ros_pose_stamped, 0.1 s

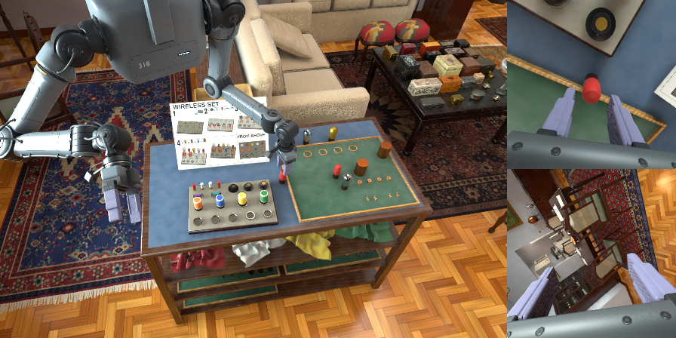R 525 -291 1295, 85 -22 -47, -37 38 -85, 94. L 312 345 918, 0 0 -100, -100 9 0, 45. Base. Camera 1104 -262 2030, -57 33 -75, 50 87 0
right_pose: {position: {x: 0.5245, y: -0.2910, z: 1.2951}, orientation: {x: -0.426, y: 0.744, z: -0.359, w: 0.369}}
right_gripper: {position: 0.0940}
left_pose: {position: {x: 0.3117, y: 0.3450, z: 0.9176}, orientation: {x: 0.675, y: -0.738, z: 0.002, w: 0.000}}
left_gripper: {position: 0.0447}
base: {forward: 0.0000, left: 0.0000, turn_left: 0.000}

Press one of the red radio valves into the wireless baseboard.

right_pose: {position: {x: 0.5249, y: -0.2910, z: 1.2953}, orientation: {x: -0.426, y: 0.744, z: -0.359, w: 0.369}}
left_pose: {position: {x: 0.3117, y: 0.3450, z: 0.9156}, orientation: {x: 0.675, y: -0.737, z: 0.000, w: -0.001}}
